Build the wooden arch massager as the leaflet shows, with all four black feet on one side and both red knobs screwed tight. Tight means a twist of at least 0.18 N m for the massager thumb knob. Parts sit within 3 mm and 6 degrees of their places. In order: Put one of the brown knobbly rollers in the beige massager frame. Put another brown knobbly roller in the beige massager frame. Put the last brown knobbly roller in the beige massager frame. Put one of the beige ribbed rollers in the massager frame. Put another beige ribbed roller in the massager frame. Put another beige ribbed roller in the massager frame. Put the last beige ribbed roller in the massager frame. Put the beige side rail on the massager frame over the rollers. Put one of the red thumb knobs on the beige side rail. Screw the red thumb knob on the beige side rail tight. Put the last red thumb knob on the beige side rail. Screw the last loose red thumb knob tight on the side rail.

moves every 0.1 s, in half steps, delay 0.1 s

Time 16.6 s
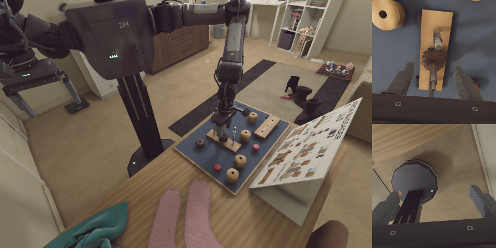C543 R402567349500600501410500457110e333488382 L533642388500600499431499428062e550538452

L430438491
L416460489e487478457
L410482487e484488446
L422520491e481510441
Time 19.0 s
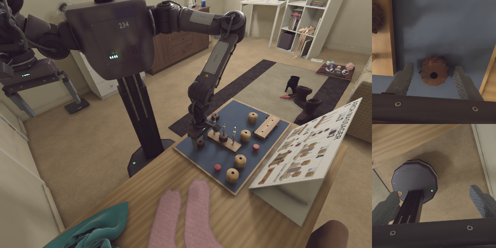C543 R401567349500600501410500457110e334489382 L506658384500600500431500428054e543546433

L499498504500500500460
L499500502500500500460
L499500502500500500490
L499500502500500500490
L499500502500500500490
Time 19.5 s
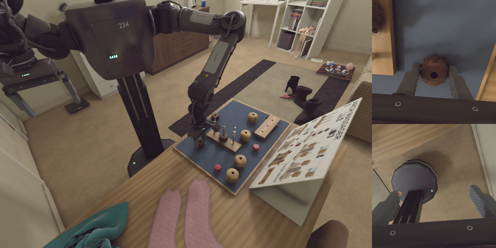C543 R401567349500600501410500457110e333488382 L506658384500600500431500428043e543547433

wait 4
L499470502
L501440502
L506420502
L515412504
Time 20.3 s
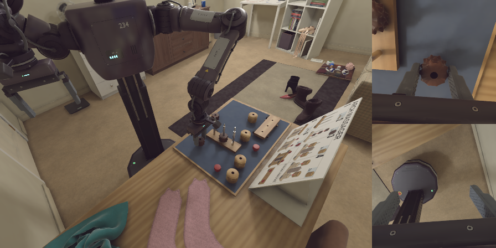C543 R402567349500600501410500457110e334488382 L506650384500600500431500428043e545542436

L531414507
L549422510
L565436512e512466545
L575448515
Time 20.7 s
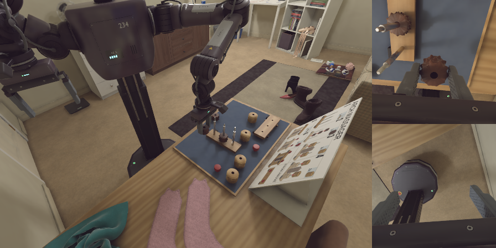C543 R401567349500600501410500457110e333488382 L513633385500600500431500428043e548535444

L581458514
L577472513
L555496511
L529518508
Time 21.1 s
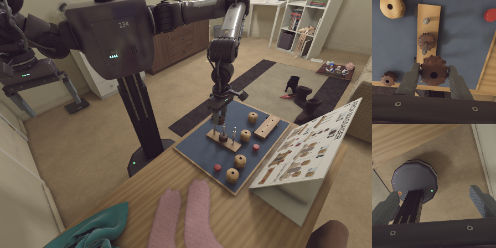C543 R402567349500600501410500457110e333488382 L530624388499600500431499428043e550531455

L512516503
hold
hold
hold
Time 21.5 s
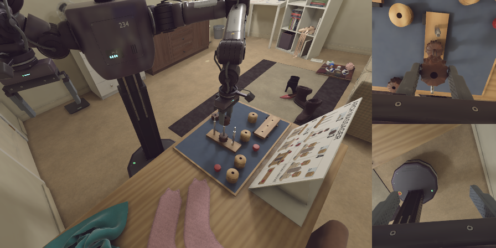C543 R402567349500600501410500457110e334488382 L534627389500600500431500428043e550533456

hold
hold
L498500501
hold
hold
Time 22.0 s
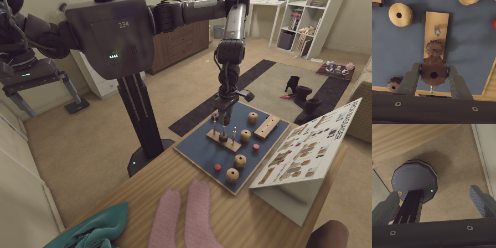C543 R402567349500600501410500457110e333488382 L534627389500600500431500428043e550533456

L498498501
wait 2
L498514501
L498528501
L499524502
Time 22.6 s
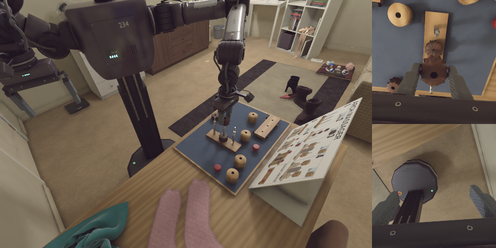C543 R402567349500600500410500457110e333488382 L534629389500600500431500428043e550534455

L499512502
L499508502
L498508501
L498504501
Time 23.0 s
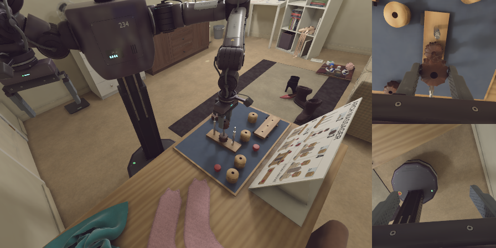C543 R402567349500600501410500457110e334488382 L534633388500600500431500428043e550535455

hold
hold
L499518502
L499538502
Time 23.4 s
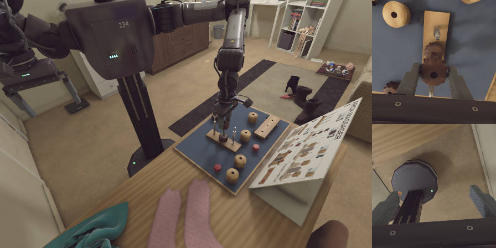C543 R402567349500600501410500457110e333488382 L534633388500600500431500428043e550535454

L499548502
L499548502e495512480
L498540501
L498526501
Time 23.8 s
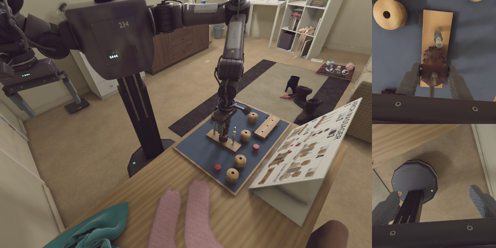C543 R402567349500600501410500457110e334488382 L534643389500600500431500428043e550538451

L499512504
L499502502
hold
hold
